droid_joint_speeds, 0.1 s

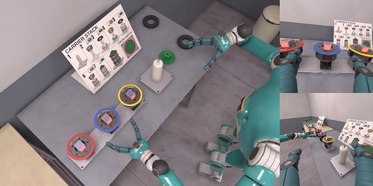R joints 55 51 5 143 67 -71 114, 451 -93 283, 62 74 -25, 76 -65 -2, 126, tips 0 -75 146, 12 74 147, -12 74 147. L joints 25 71 -3 110 39 -18 125, 626 360 135, 94 -29 -15, -29 -96 4, 126, tips 0 75 145, 12 -74 147, -12 -74 147. Torso joints 420. Base. Camera 415 595 1130, 20 -41 -89, -90 -44 0

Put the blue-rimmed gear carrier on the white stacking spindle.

[0.00, 0.00, 0.00, 0.00, 0.00, 0.00, 0.00, 0.00, 0.000, 0.000, 0.000, 0.000, 0.000, 0.000, 0.000, 0.000, 0.000, 0.01, -0.04, -0.03, -0.04, -0.01, 0.03, -0.03, 0.00, 0.000, 0.000, 0.000, 0.000, 0.000, 0.000, 0.000, 0.000, 0.000, 0.000, 0.000, 0.000, 0.00]
